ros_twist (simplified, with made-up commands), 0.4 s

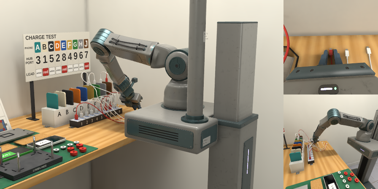R 574 -378 21, 9 -70 -71, -99 -13 0, 20. Base. Camera -658 1197 503, 59 -78 -20, -80 -61 0

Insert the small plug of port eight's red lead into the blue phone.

twist: {linear: {x: 0.000, y: -0.008, z: -0.013}, angular: {x: 0.00, y: 0.01, z: -0.01}}
gripper: {position: 0.020}
cmd_vel: {linear: {x: 0.000, y: 0.000}, angular: {z: 0.000}}
